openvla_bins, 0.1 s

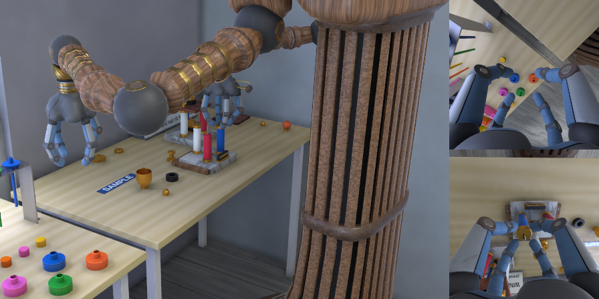R -13 -103 2194, -6 95 31, -97 2 -23, 43, tips 0 -32 178, 31 0 178, 0 31 178, -31 0 178. L -401 15 1575, -2 93 37, 63 -27 72, 69, tips 0 45 179, 44 0 179, 0 -44 179, -44 0 179. Base. Camera 874, 2 -93 -37

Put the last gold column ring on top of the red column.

127 121 125 126 130 128 82 128 127 129 128 128 129 128 128 128 128 128 129 128 128 128 128 128 128 91 128 128 128 128 128 128 128 128 128 128 128 128 128 128 128
